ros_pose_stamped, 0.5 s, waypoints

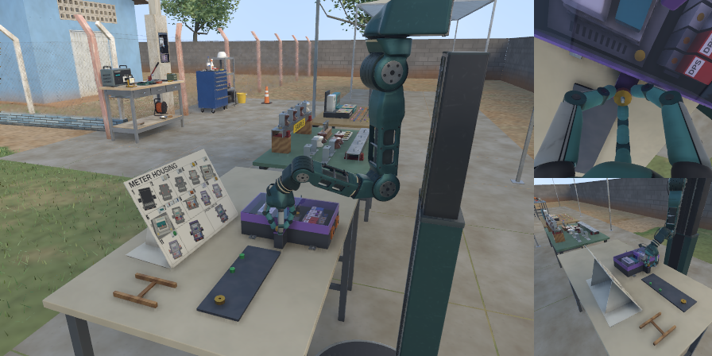R 358 76 77, 5 -12 -99, -99 12 -7, 27, tips 0 -21 153, 19 11 152, -19 11 153. Base. Camera 7 1110 646, 34 -88 -34, -93 -36 0
pose: {position: {x: 0.3581, y: 0.0756, z: 0.0770}, orientation: {x: 0.659, y: -0.750, z: 0.061, w: 0.018}}
gripper: {position: 0.0274}
thumb: {thumb_x: 0.0000, thumb_y: -0.0211, thumb_z: 0.1529}
index: {index_x: 0.0194, index_y: 0.0112, index_z: 0.1524}
middle: {middle_x: -0.0194, middle_y: 0.0112, middle_z: 0.1527}
base: {forward: 0.0000, left: 0.0000, turn_left: 0.000}

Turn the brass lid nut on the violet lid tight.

pose: {position: {x: 0.3583, y: 0.0752, z: 0.0763}, orientation: {x: 0.642, y: -0.764, z: 0.059, w: 0.020}}
gripper: {position: 0.0055}
thumb: {thumb_x: 0.0000, thumb_y: 0.0061, thumb_z: 0.1369}
index: {index_x: -0.0115, index_y: -0.0068, index_z: 0.1313}
middle: {middle_x: 0.0128, middle_y: -0.0076, middle_z: 0.1301}
